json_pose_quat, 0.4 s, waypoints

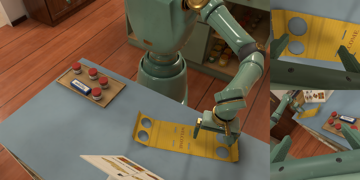R 373 -223 1094, 41 85 -34, 78 -52 -36, 110. L 507 554 829, 3 -3 -100, 40 -92 4, 109. Base. Camera 993 640 1568, -50 -45 -74, -64 77 -4
{"right": {"position": [0.373, -0.223, 1.094], "rotation": [0.396, -0.764, -0.292, -0.417], "gripper": 0.110}, "left": {"position": [0.507, 0.554, 0.829], "rotation": [0.016, 0.978, 0.206, 0.013], "gripper": 0.109}, "base": [0.000, 0.000, 0.000]}

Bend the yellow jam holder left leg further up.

{"left": {"position": [0.504, 0.562, 0.827], "rotation": [0.009, 0.979, 0.205, 0.008]}, "base": [0.000, 0.000, 0.001]}
